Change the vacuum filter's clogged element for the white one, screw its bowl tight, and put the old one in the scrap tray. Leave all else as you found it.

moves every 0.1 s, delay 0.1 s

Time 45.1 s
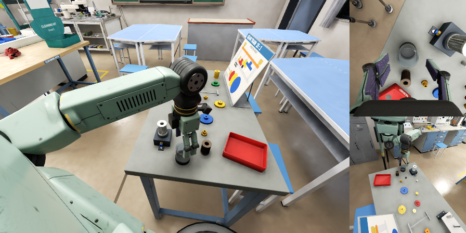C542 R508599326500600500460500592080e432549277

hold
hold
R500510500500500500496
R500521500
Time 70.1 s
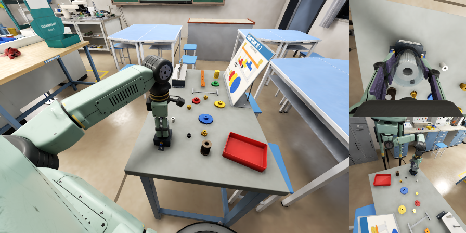C542 R487605349500600500505500600054e430560281

R500500500500553500500
R500500500501551500500e500503501
R500500500501550500500e500497498
R500500500500544500500
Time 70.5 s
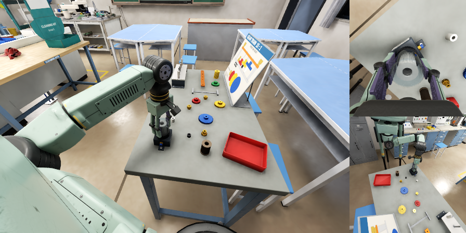C542 R487605349500600499565500576054e430561281

R500500500500538500500e499503500
R500500501500534500500
R500500501501530500500e501492497
R500500501501520500500
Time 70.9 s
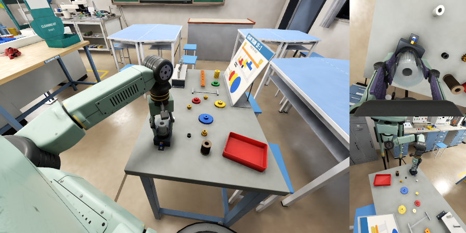C542 R487605349500600499598500521055e430561281

R500500501
hold
hold
R500500500500500500500
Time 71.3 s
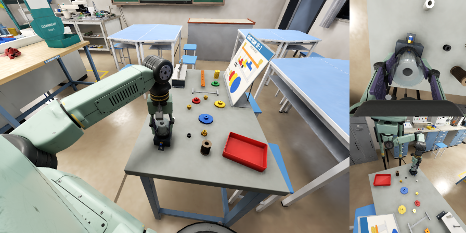C542 R487605349500600500600500505054e431558280

hold
hold
hold
R500500500500500500522
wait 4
